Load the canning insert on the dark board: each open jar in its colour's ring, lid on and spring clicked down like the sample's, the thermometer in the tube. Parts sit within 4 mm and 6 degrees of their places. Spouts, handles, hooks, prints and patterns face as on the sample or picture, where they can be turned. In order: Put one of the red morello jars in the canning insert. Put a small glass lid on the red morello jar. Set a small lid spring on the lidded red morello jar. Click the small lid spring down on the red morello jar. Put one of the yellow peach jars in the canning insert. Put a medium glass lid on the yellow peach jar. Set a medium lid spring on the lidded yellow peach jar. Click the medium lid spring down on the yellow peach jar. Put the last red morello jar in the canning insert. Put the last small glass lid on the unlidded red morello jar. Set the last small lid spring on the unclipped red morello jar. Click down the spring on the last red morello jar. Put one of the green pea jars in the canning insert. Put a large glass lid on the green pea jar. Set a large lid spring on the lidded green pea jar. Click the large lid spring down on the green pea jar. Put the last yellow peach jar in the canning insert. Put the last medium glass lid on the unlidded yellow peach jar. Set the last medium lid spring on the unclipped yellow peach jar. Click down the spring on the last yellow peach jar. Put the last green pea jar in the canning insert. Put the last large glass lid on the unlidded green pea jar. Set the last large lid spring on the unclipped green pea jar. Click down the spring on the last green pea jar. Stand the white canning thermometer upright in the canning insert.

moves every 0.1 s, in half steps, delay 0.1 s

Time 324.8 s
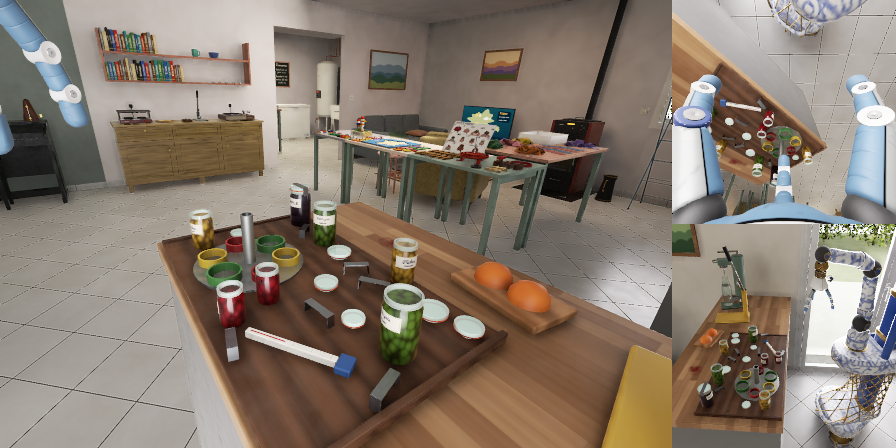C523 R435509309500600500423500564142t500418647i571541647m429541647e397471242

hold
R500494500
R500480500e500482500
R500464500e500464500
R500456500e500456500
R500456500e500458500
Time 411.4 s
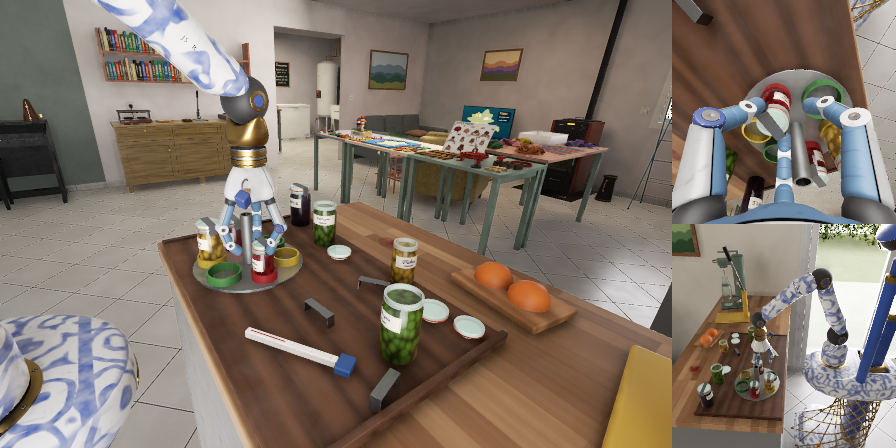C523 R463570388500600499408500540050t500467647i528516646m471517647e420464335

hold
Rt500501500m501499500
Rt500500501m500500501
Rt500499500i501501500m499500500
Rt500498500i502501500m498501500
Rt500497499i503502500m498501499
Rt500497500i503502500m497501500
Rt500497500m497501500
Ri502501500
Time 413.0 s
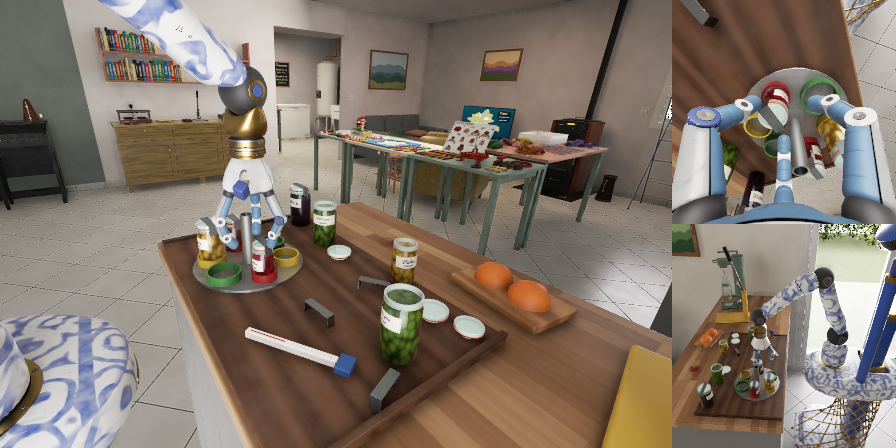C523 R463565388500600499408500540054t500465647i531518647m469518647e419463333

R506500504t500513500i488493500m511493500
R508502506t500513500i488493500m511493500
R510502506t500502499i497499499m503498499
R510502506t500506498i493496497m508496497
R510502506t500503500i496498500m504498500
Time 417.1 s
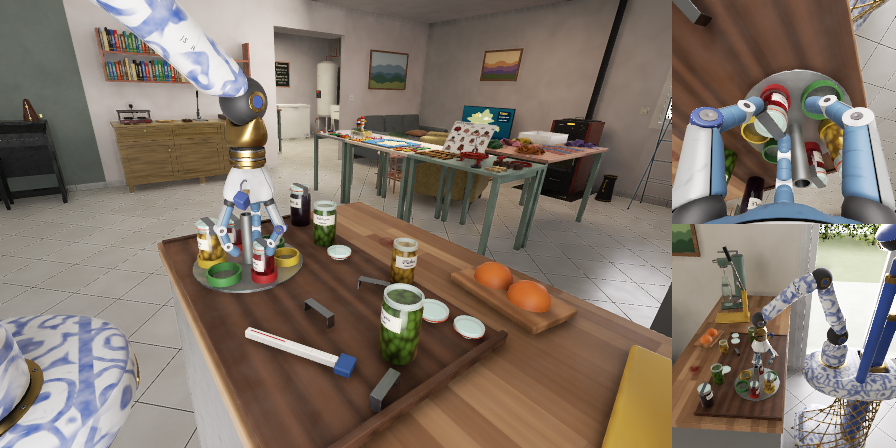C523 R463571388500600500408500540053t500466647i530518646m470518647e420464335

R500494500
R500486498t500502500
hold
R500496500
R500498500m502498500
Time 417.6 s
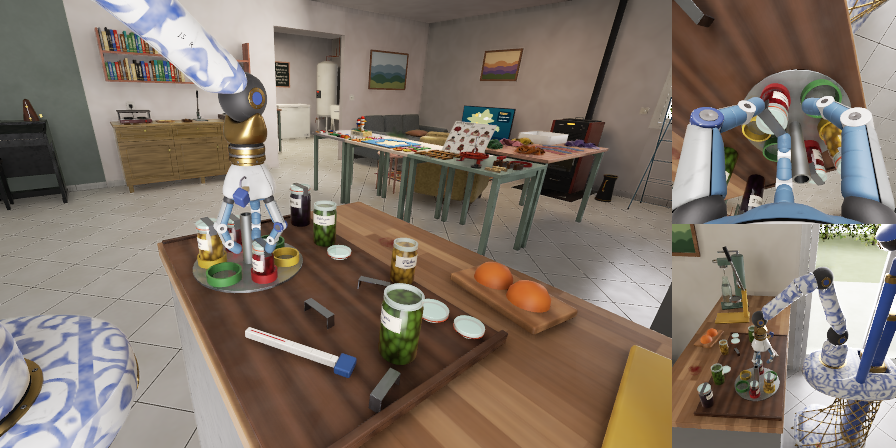C523 R463569388500600500408500540049t500467646i528516645m471517646e420464334

hold
R500498500t500502500
Ri499499500
hold
Rm502498499
Rt500503499i499500500
R500506500
R500512500t500502500
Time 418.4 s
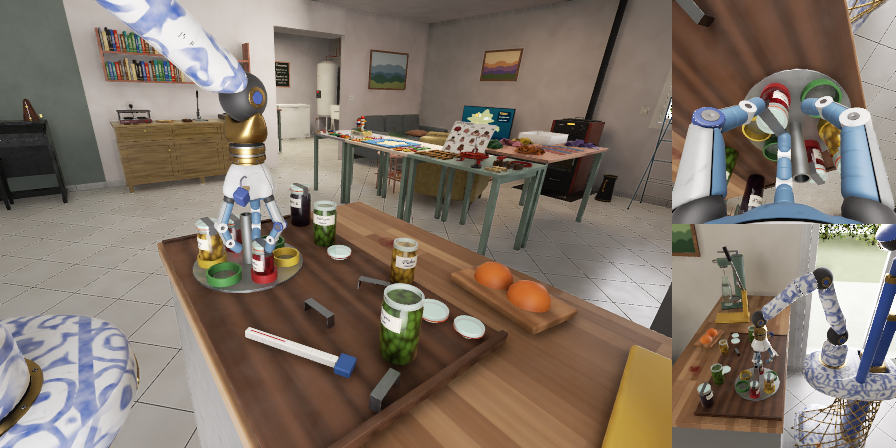C523 R463569388500600500408500540048t500467647i526515645m472517646e420464334

Rt500500501m500499500
Rt500499500i501500500m499500500
R500502500t500498500i502501500m498501501
Rt500497500i503501500m498501501
Rt500497500i503502500m497501500
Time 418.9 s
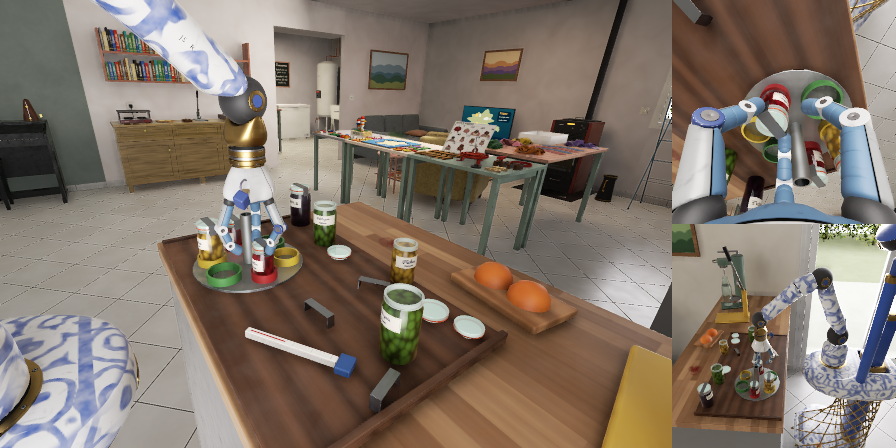C523 R463570388500600500408500540049t500466647i527515645m471518646e420464334

Rt500497500i503502500m497501500
Ri503502501
R502490498t500496500i506503501m496502500
R506472494500502500500t500496500i505503501m496502500
R522456482500510500500
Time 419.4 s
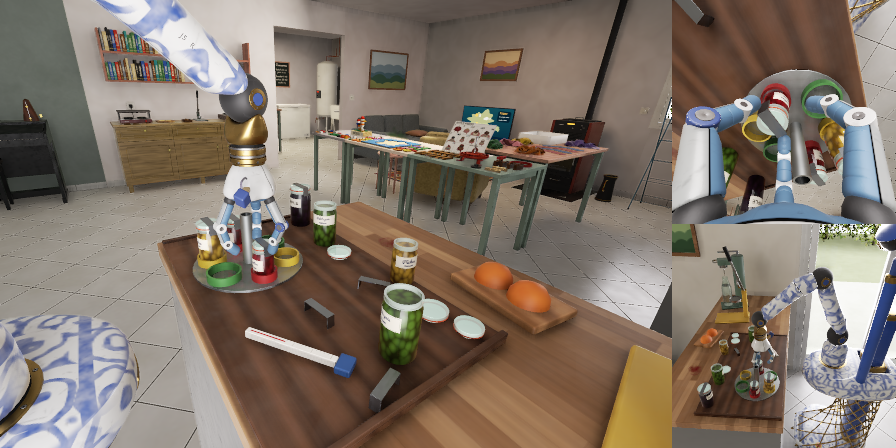C523 R463569388500600500408500540061t500461647i533519646m467519646e420464334

R548444464500522500500i502501500
R570452450500530500500
R582476440500534500500
R586494436500538500500
R588500436500540500500e530512508
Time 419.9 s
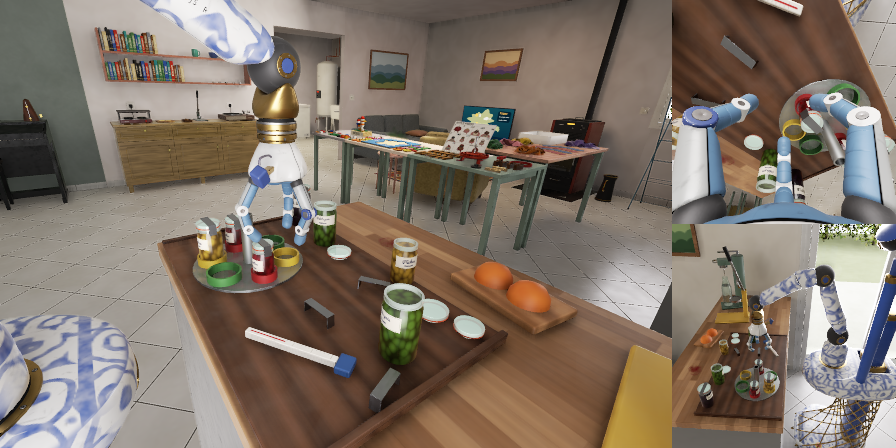C523 R482558374500600500424500565066t500459647i535520647m465521646e423463329

R588500436498538500500
R586500436498538500500
R588500434500538498500
R586500436500538498500
R584500436500538498500
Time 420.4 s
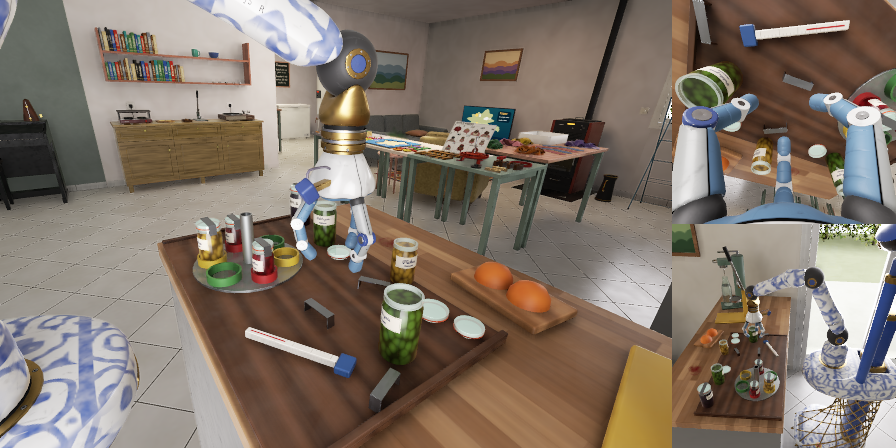C523 R504558358499600500449499586066t500459647i536520647m465521646e432467331

R586500436500538498500
R574500446500532498500
R554502460500524500500
R530500476498514500500
hold
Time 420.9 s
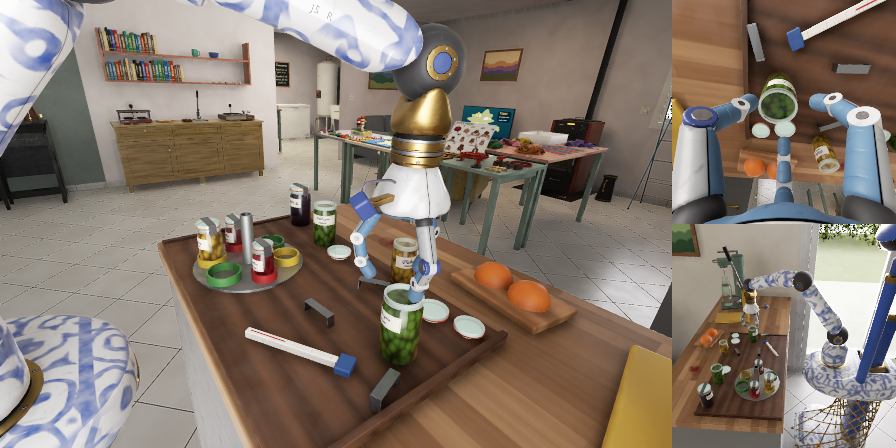C523 R524558344499600500476500597066t500459647i536520647m465521646e446475331

R502500500500500498500
hold
hold
hold
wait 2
R500500500500506500500
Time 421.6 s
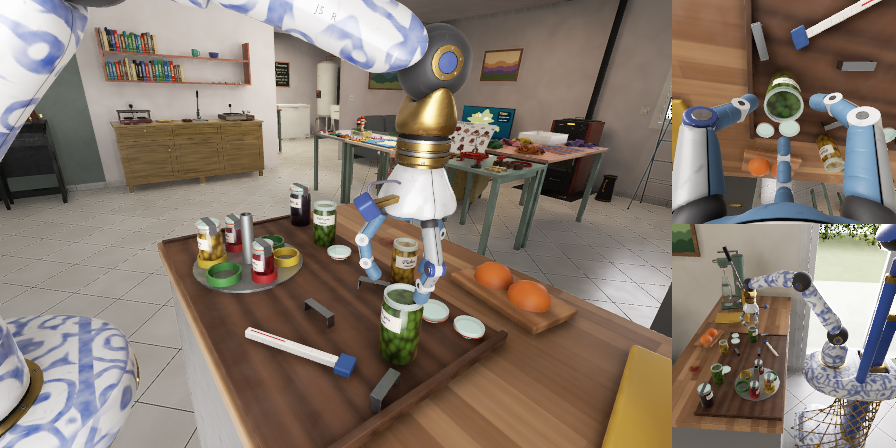C523 R524558344500600500477500597066t500459647i536520647m465521646e447476331

R500498500500514500500
R500498500500524500500
R498500498500532500500
R498500498500536500500
R500500500500534500500
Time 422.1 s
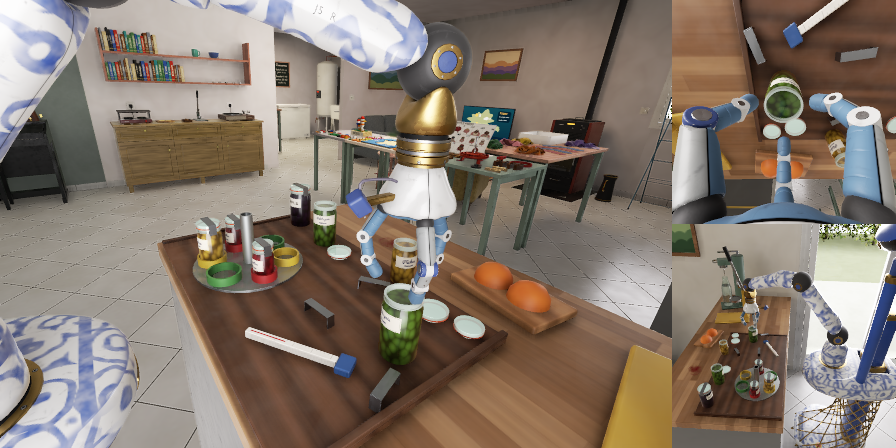C523 R524558344500600500494500600066t500459647i536520647m465521646e447476332

R500500500500526500500
R500500500500518500500
hold
R500500500500502500500
hold
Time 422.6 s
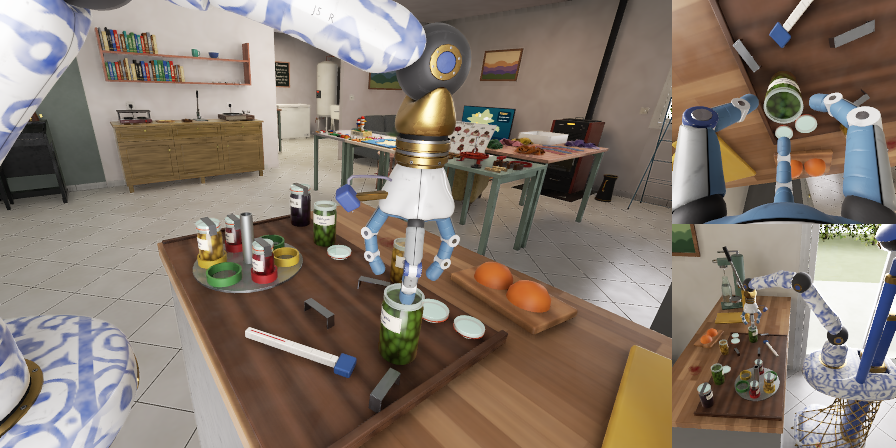C523 R524558344500600500516500599066t500459647i536520647m465521646e447476333

hold
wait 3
R500534500e506508512
R500566500t500503500i498499500m502499500
R500562502t500505500i496498500m504498500
R500538498t500505500i496498500
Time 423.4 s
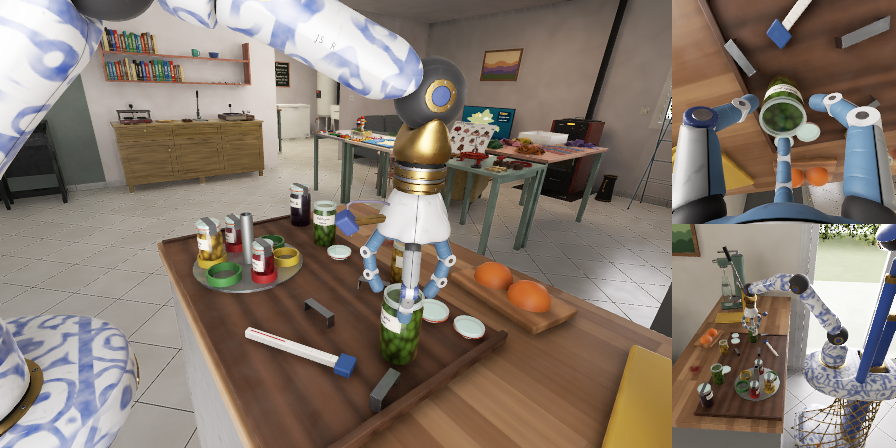C523 R524567344500600500516500599064t500460647i535520647m465520646e448478335

R498518498t500505500i496498500m504498500
Rt500505500i496498500m504497500
Rt500505500i496498500m504497500
Rt500500499i496498500m501499500
Rt500505498i495497498m506497498
Rt500512496i486492495m514492495
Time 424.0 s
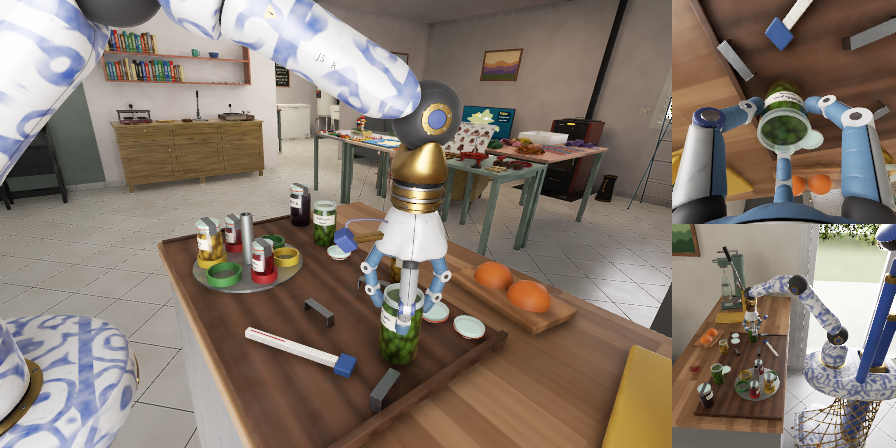C523 R524571344500600500516500599053t500466647i530517647m469518647e449479335

R498496502t500519494i479488491m522488491
R484480510500498500500i479487491m522487491
R468460520500496500500
R452440526500494500500
R444430534500492500500
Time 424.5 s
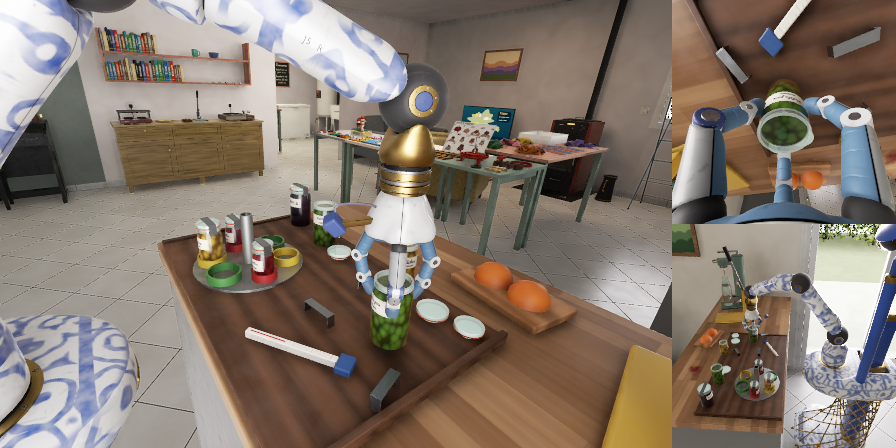C523 R519565347500600500514500599049t500468646i529516646m471517646e446476335

R440428536500490500500i479488491
R438428538500490502500
R434436540500492502500
R428450542500490500500
R420470546500488500500
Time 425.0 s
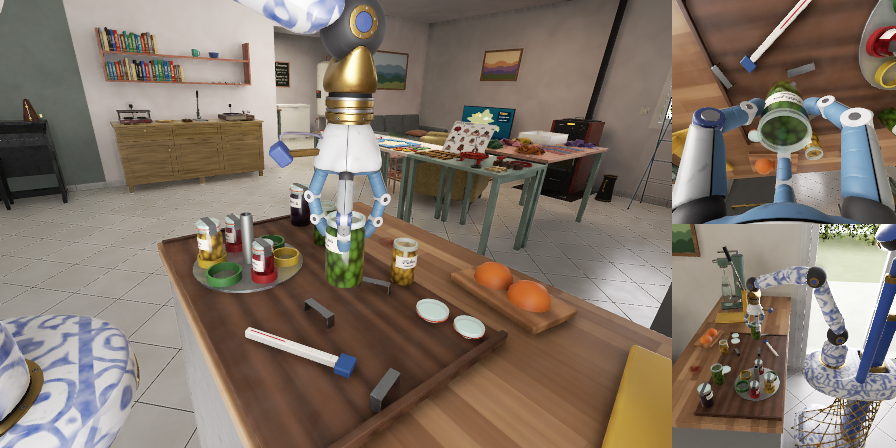C523 R502547357500600500505500600049t500468646i528517646m471517646e429466331

R416488550500488502500
R416498552500488502500
R414498552500488502500
R414498550500488502500
R414498550500488502500
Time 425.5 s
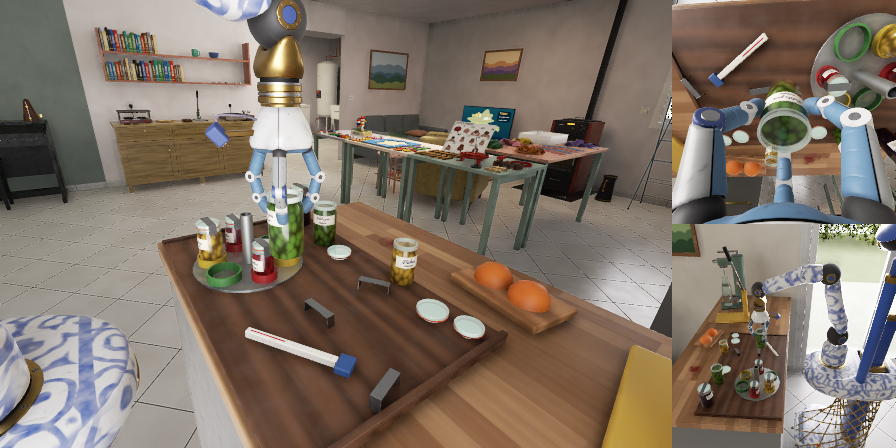C523 R478545370501600500493500600049t500468646i528517646m471517646e416461325

R416498552500488502500
R416500550500488502500
R416510548500488502500
R422524546502490500500
R440550536502492500500
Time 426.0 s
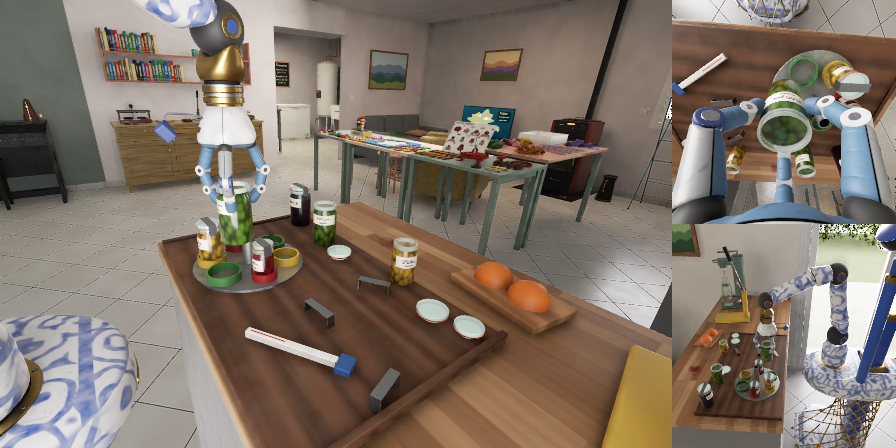C523 R455547384500600499482501598049t500468646i528517646m471517646e409459322

R460570522500494502500
R480564512
R494546502
R500522498
hold
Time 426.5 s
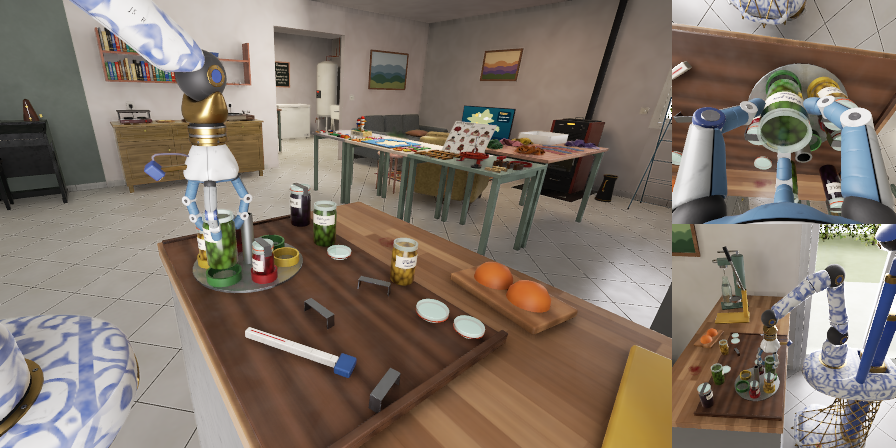C523 R447562388500600499479501598049t500468646i528517646m471517646e410460328

R500498500
hold
R500500498
R500506498
R500514498
R500518500500498500500
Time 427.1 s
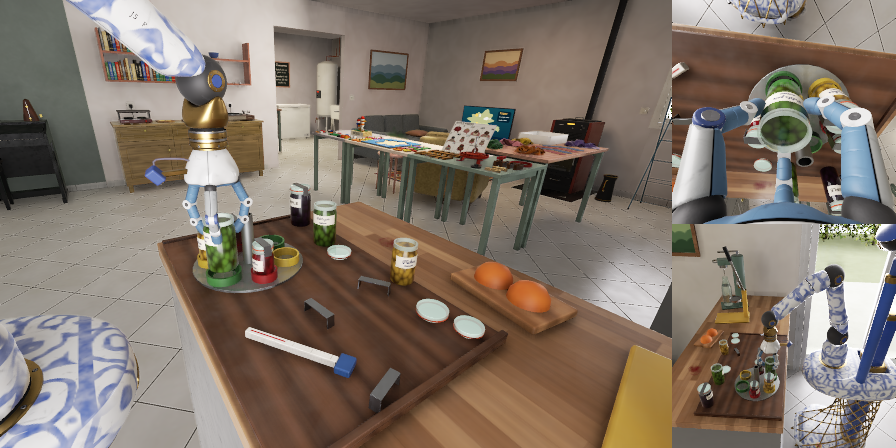C523 R447565388500600499479500598049t500468646i528517646m471517646e410461329

R502518500
R500518500m521486491
R500516500
R500510500
R500506500
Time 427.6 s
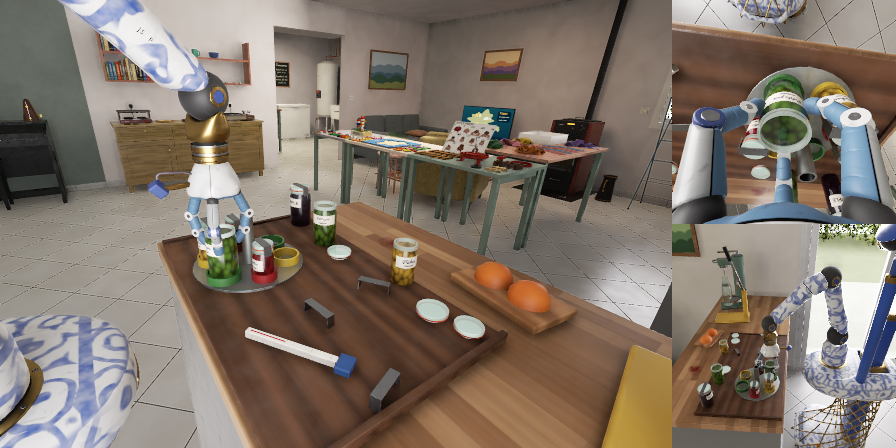C523 R447569388500600499478501598049t500468646i528517646m471517646e412462331

hold
R500500500
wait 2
Rt500509497i489494496m511493496
R500498500t500499500i499500500m501500500
Ri501500500m499500500
Rt500499500i501501500m499501500
Rt500499500i501501500m499501500
Rt500498500i502501500m498501500
Rt500494500i504502500m496502500
R500496498i504502500
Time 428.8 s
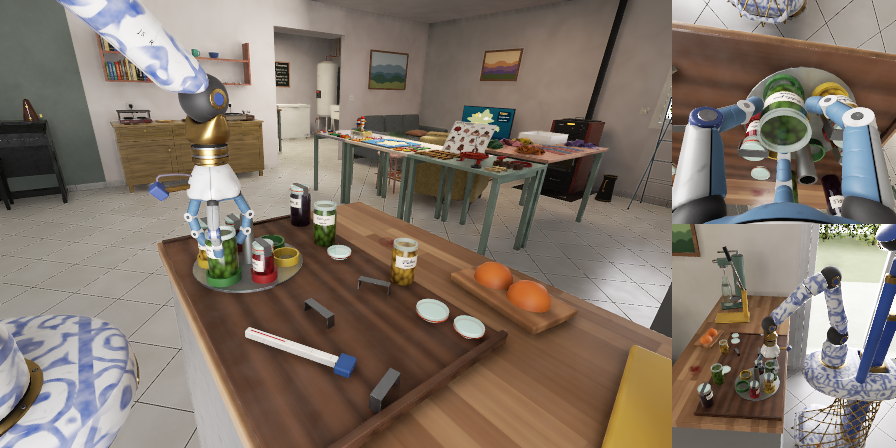C523 R447570388500600500478500598056t500465646i531518646m468519647e412462332

R500482498m498501500
R500462500
R504434500
R514414498
R542426490500502500500
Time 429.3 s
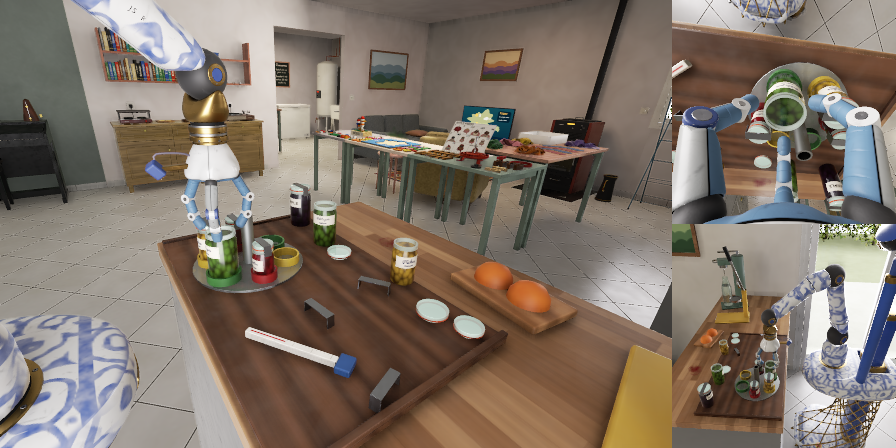C523 R448559388500600500478500598064t500460646i534520646m465520646e410460327

R570454482
R590478478500504500500
R598492476
R598500476500504500500e534514534
R598502474
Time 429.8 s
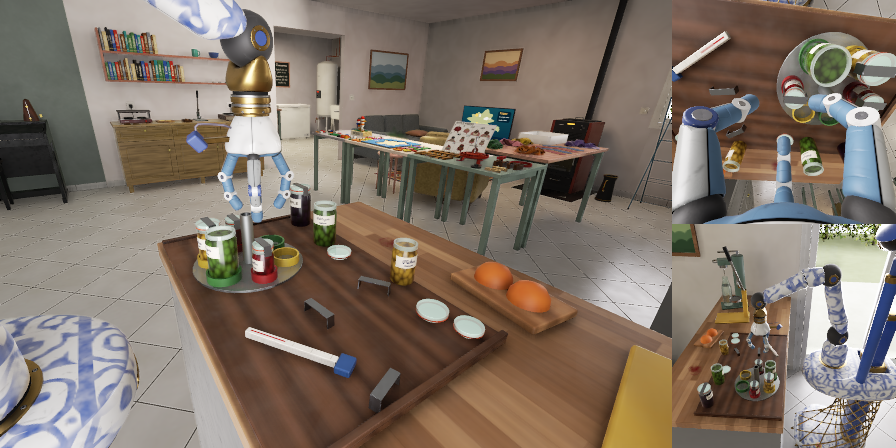C523 R470550383499600500481500598064t500460646i535520646m465520647e414461328

R598500476500504498500
R600500474
R598500476500504498500
R598500474
R598504474500504498500
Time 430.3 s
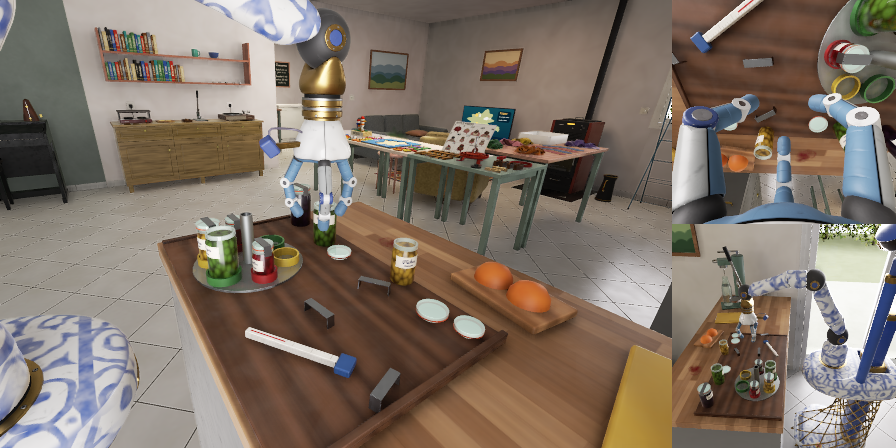C523 R497550377499600500484500599064t500460646i535520646m465520647e427467337

R596510476500504498500
R590528478
R584548478500502498500
R578560480500504498500
R574566482
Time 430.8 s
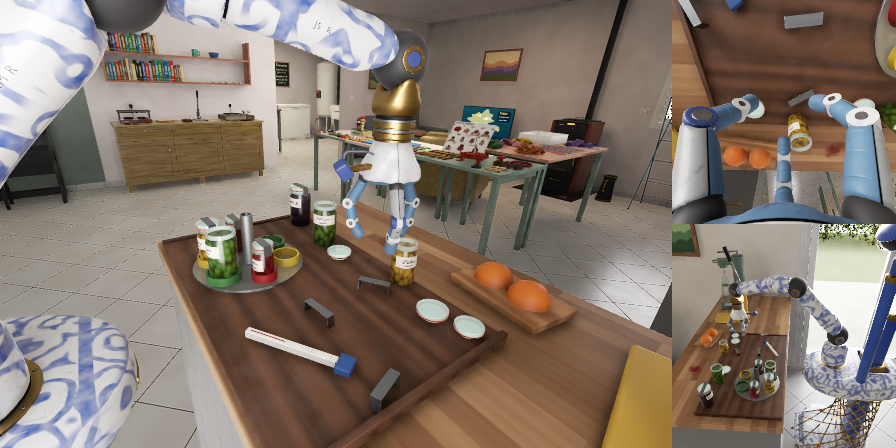C523 R522557370499600500486500599064t500460646i535520646m465520647e446479342

R572570482500502498500
R568568484500504498500
R560560486
R546546490502502498500
R526526494
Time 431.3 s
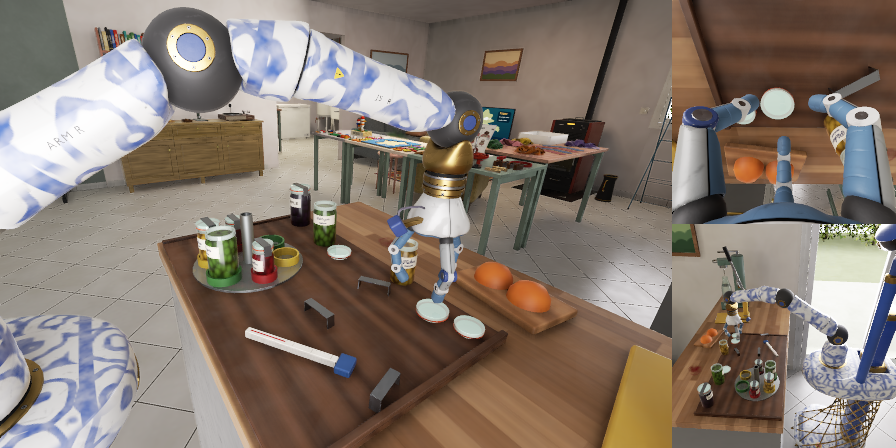C523 R540575366499600499489501599064t500460646i535520646m465520646e463497343

R508508498
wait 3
R500500500
hold
hold
R500530500
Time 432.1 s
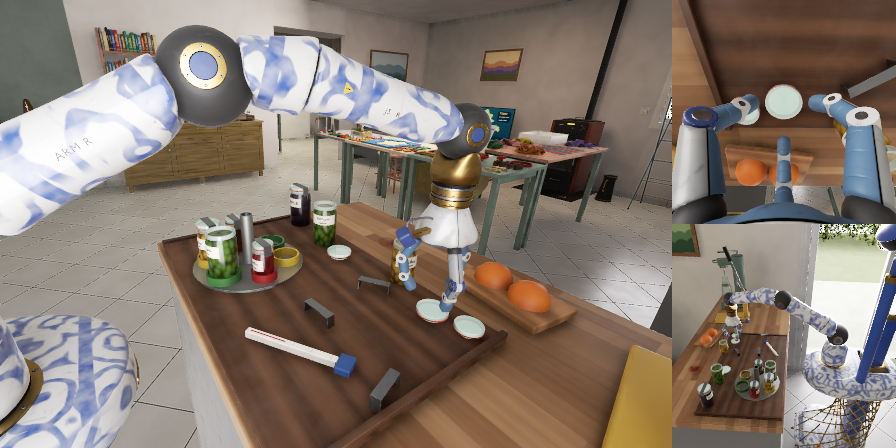C523 R543577366500600500489500599064t500460646i535520646m465520647e466501342

R498554500t500502500i498499500m502499500
R500544502t500505500i496497500m504498500
R500520500
R498508500t500505500i496497500m504497500
R500502500t500505500i496498500m504497500
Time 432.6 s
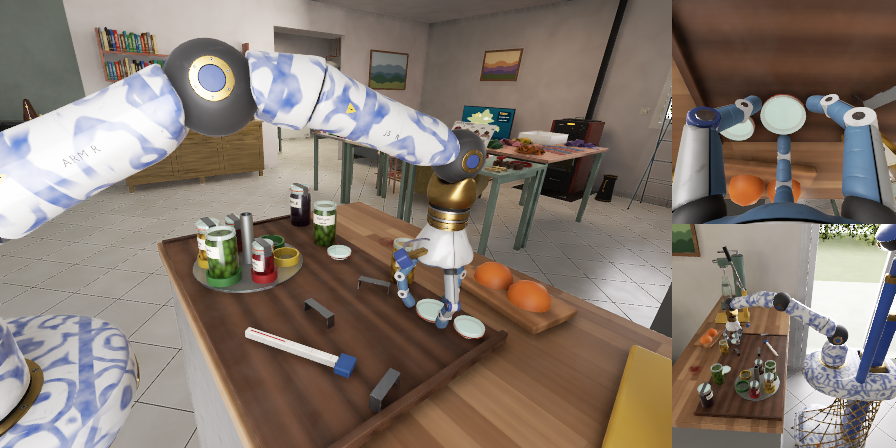C523 R543586366500600500489500599056t500464646i531518646m469518647e467504343

Rt500505500i496498500m504498500
Rt500499500i496498500m501500500
Rt500503499i496498499m504497499
Rt500507498i491495497m510494497
R496496500t500512497i487492495m515491495
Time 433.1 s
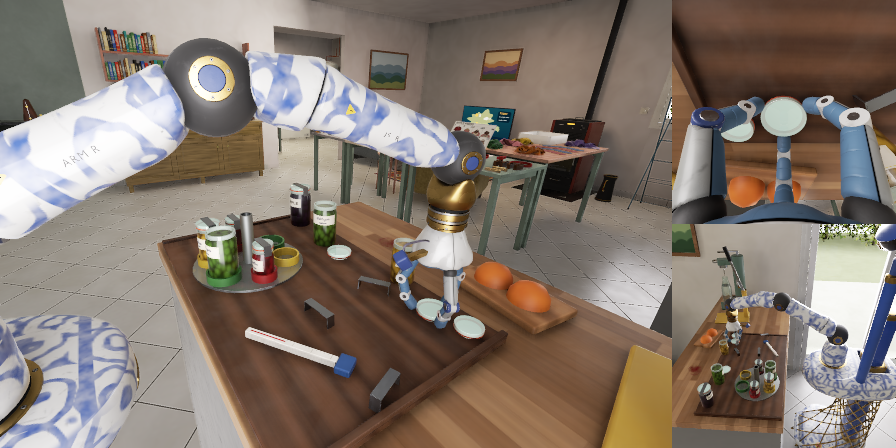C523 R543586366500600500489500599050t500467647i528516647m471517647e467504343

R482480504i487492495
R466462508
R450442512t500511496e452442510
R438432516i487493495
R432428518
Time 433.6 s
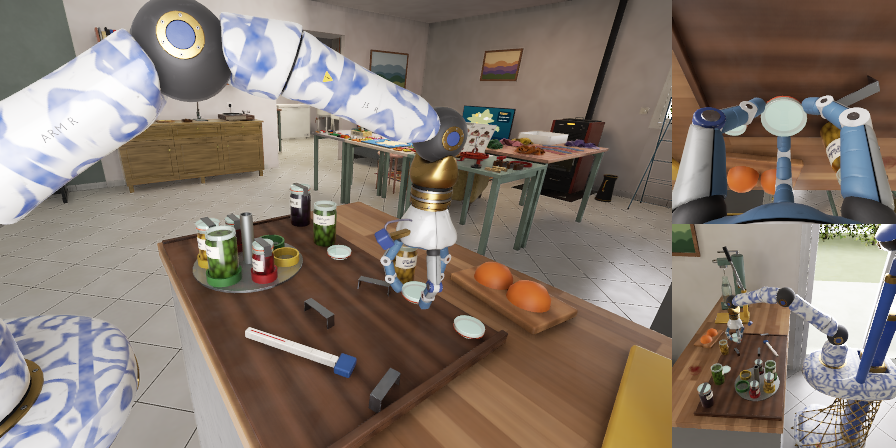C523 R534576368501600500489500599048t500468646i528515646m472516647e461495344

R432428516
R430428518
R428432518
R420448520
R414466522
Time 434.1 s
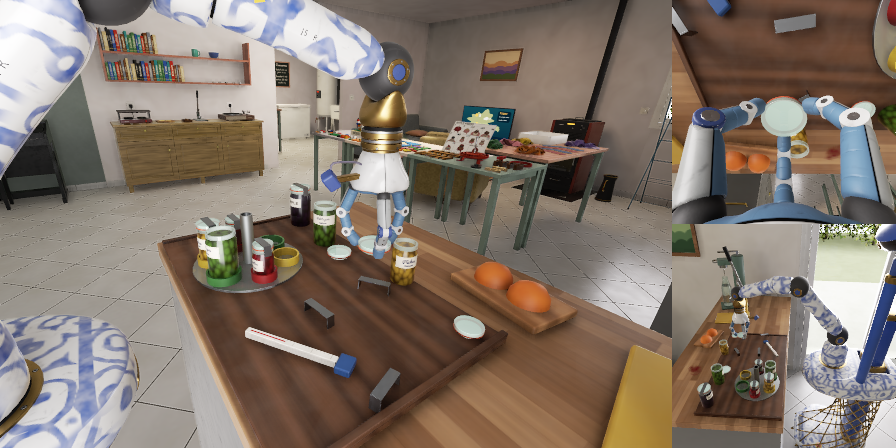C523 R512557373501600500490500599048t500468646i528516646m472517647e439475341

R408482524
R404494524
R402498524
R402498524
R404498524
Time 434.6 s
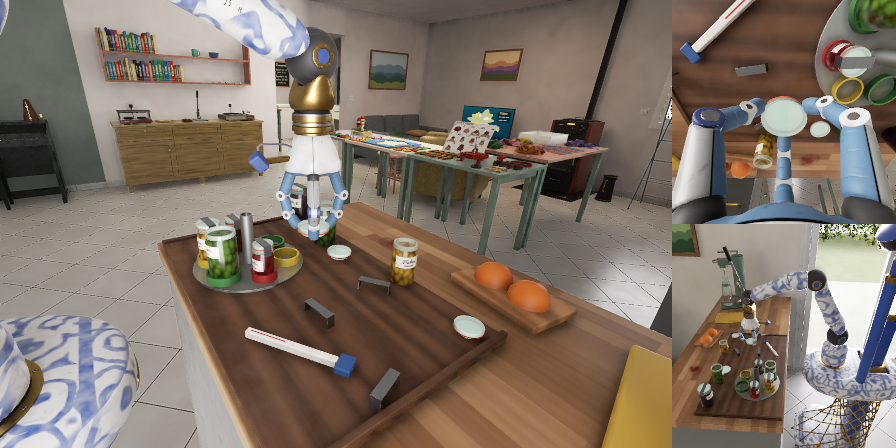C523 R488555378501600500490500599048t500468646i528516646m472517647e426467336

R404498524
R404500524
R404500524
R406498524
R410498524
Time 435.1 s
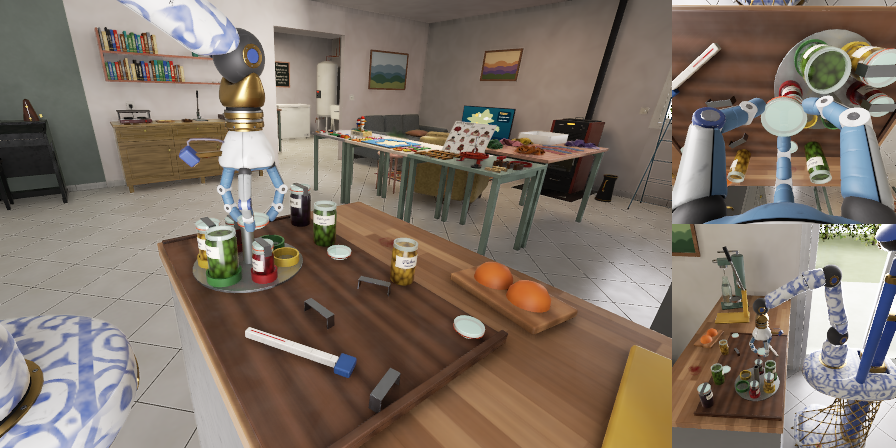C523 R459555385501600500490500599048t500468646i528516646m472517647e411461327

R428498518
R450500512
R476500506
hold
Rt500510497i487494495m514490494
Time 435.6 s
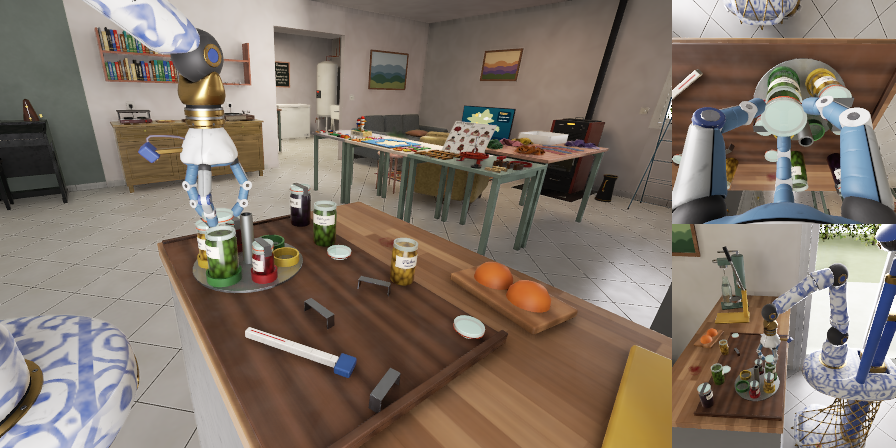C523 R447555388501600500490500599048t500468646i528516646m472517647e408460325

hold
hold
R502512500
R502526500500498500500
R502526500
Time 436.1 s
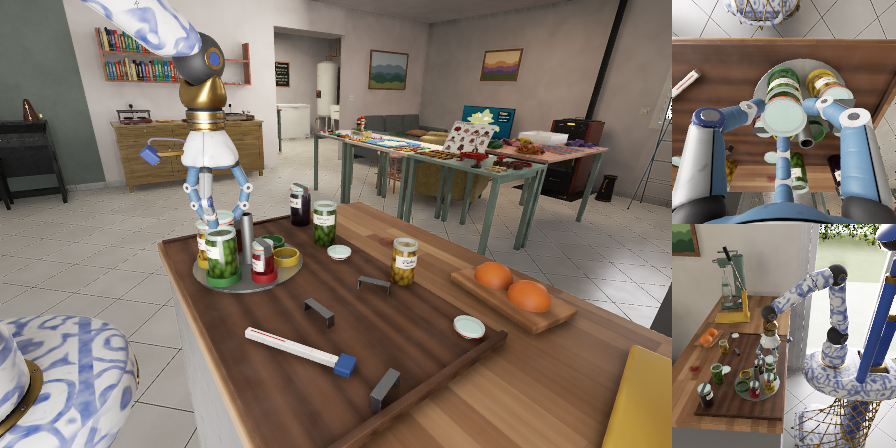C523 R447557388500600500489500599048t500468646i527516646m471516646e408460325

R500520500
R500516500
R500512500
hold
hold
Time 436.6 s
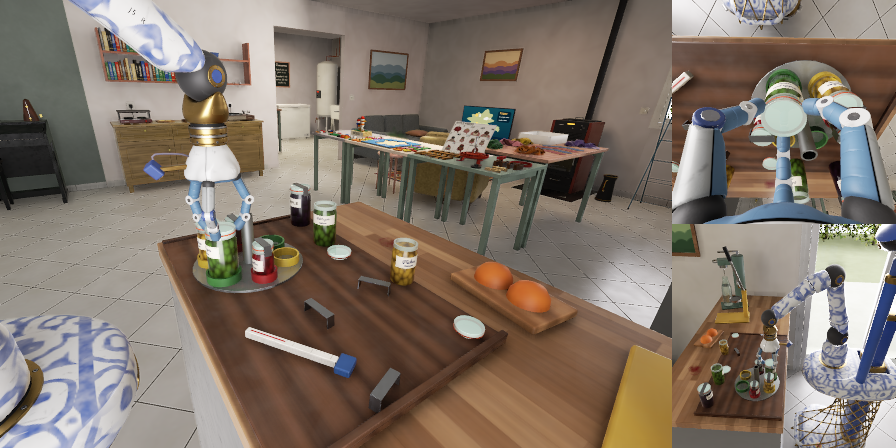C523 R448562388500600500489500599048t500468646i527516646m471516646e409461328

R500498500t500508498i491494497m511494496
Rt500503499i497498499m504498499
R500498500t500499500i500501500m499500500
Rt500499500i501501500m499500500
R500498500t500498500i501501500m499500500
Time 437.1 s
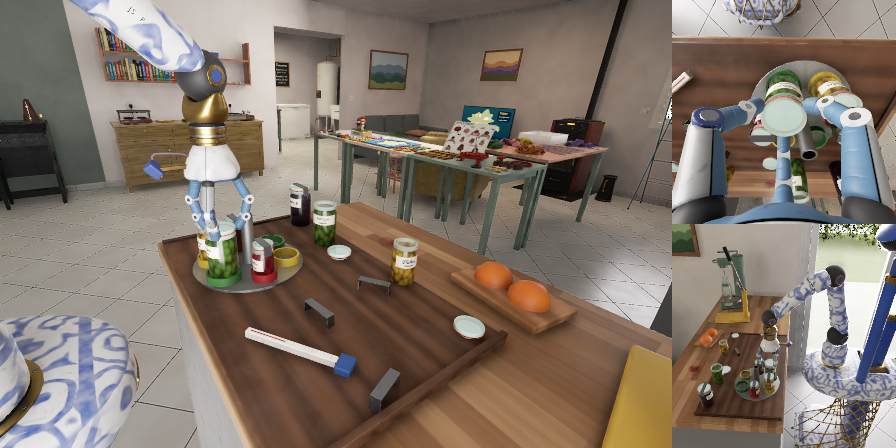C523 R448562388500600500489500599051t500466646i528517646m470517647e409461328

Rt500498500i502501500m498501500
Rt500495500i504502500m496502500
R500498500t500498500i502501500m498501500
R502484498t500494500i506503500m495504500
R508470496t500490500i510506500m491506500
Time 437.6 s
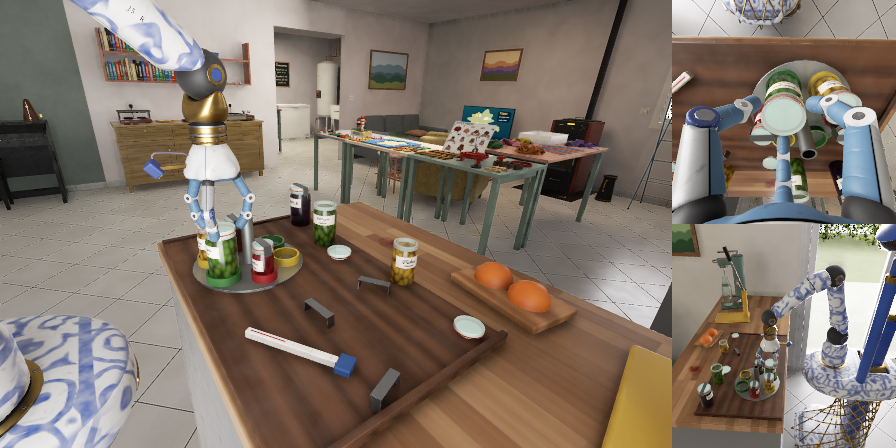C523 R448561388500600500489500599059t500462647i532519646m467518647e409461328

R528466486500498500500m492505500
R552470476500496500500
R570482468500496500500
R578494462498494500500t500499500
R582500462498494500500
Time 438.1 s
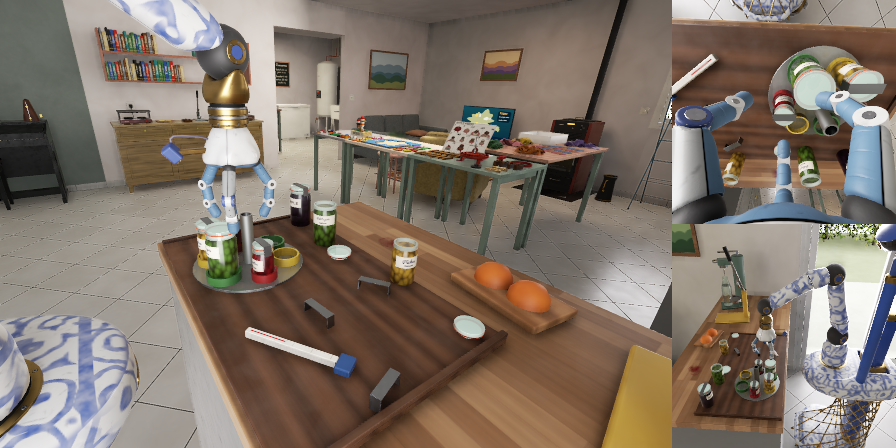C523 R460554383500600500486500599079t500452647i541524646m459524647e411460325

R580502462500494500500
R578512462500494498500
R576526462500496498500e532514526
R572542466500496500500
R564556470500496500500
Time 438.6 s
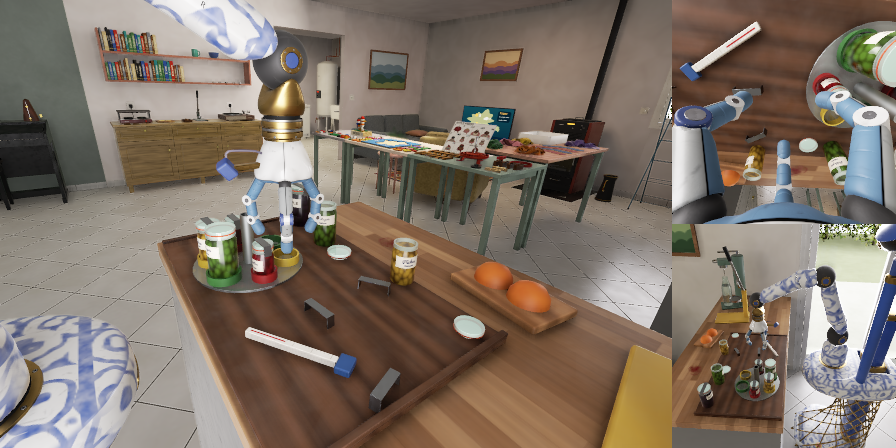C523 R484560372499600500480500598080t500452647i541524646m459524647e421464333

R560564472500496498500
R556564472500496498500
R546556476500496498500
R536542482
R518522490
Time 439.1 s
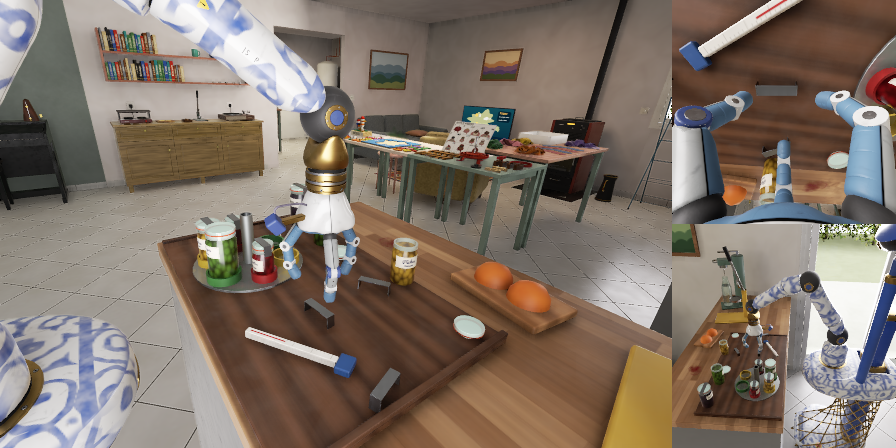C523 R497574365499600500477500597080t500452647i541524646m459524647e432470338

hold
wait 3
R500500500
hold
hold
R500518500
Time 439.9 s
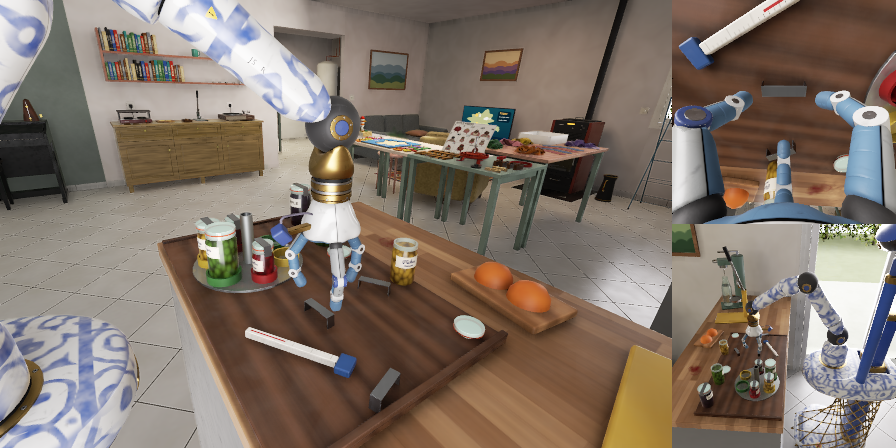C523 R499576365500600500477500597080t500452647i541524646m459524647e435471339

R500536502
R500538502
R500530500t500503500i498498500m503499500
R500518498t500505500i496497500m504498500
R500510500t500505500m504498500
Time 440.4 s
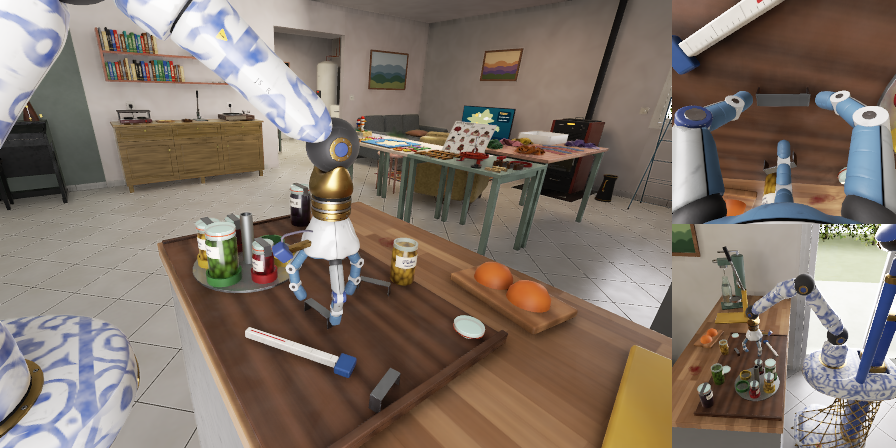C523 R499584365500600500477500597077t500454647i541523646m460523647e438474341

R500504500t500504500i496498500m504498500
Rt500504500i495498500m505497500
Rt500502500i498499500m502499500
Rt500502500i498498500m503498500
Rt500504499i496496499m504497499
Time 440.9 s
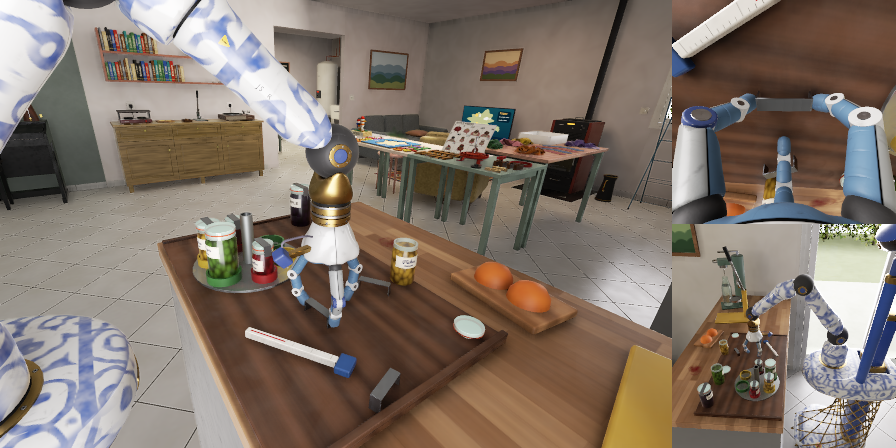C523 R499585365500600500477500597067t500458647i536522646m465520647e438474341

Rm503498499
R498496502m502499499
R484482508500502500500t500503500i497497500
R468462518t500502500i498497500m499501500
R452444528500504500500i499497500
